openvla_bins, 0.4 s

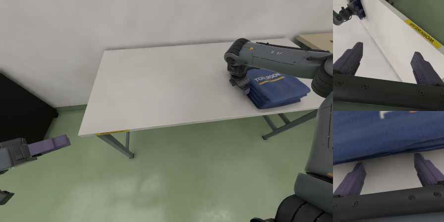R 446 -148 672, 56 30 77, 28 80 -52, 94. L -337 101 365, 72 -24 65, -59 28 76, 94. Base. Head -23 57. Camera 1317, 0 -54 -84

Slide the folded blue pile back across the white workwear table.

149 121 132 128 130 127 255 128 128 128 128 128 128 254 128 128 128 128 128
